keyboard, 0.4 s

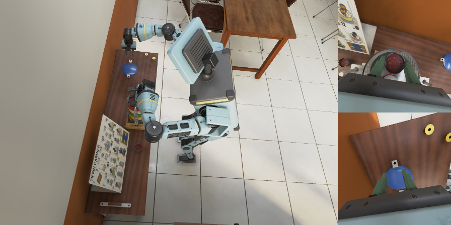R -178 1482 1322, 0 100 -1, 100 0 -2, 40. L -112 1353 805, -47 88 2, 4 0 100, 50. Base. Camera 1586, 9 88 47, 100 -10 0

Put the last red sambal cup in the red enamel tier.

L> r15 z15
